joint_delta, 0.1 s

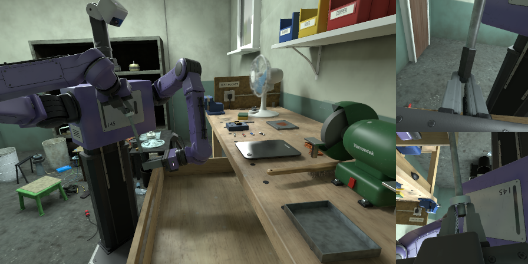R joints 118 60 85 126 2 -88 126, 280 -66 376, -46 61 -65, -66 -72 -21, 17. L joints 119 -8 18 97 83 -99 53, 318 -42 157, -71 -68 -18, -68 73 -4, 10. Torso joints 682. Camera 933 -440 501, -63 72 -30, 76 65 -4

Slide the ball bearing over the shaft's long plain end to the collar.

R494498491510473511495500 L503507509504506489508490
